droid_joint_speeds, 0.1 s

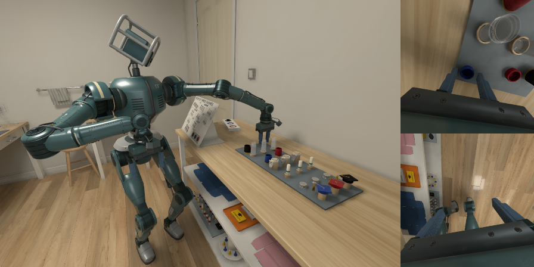R joints 70 48 -75 121 -101 97 -110, 379 -173 108, 0 0 -100, 0 -100 0, 110. L joints 95 14 126 57 -117 -63 -78, 487 551 32, 0 0 -100, -28 -96 0, 45. Torso joints 360. Base. Camera 986 -440 484, -69 63 -34, 69 73 -5

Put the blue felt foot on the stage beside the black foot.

[0.00, 0.00, 0.00, 0.00, 0.00, 0.00, 0.00, 0.00, -0.01, 0.00, 0.00, 0.00, 0.01, 0.01, 0.00, 0.59, 0.000, 0.000, 0.000, 0.00]
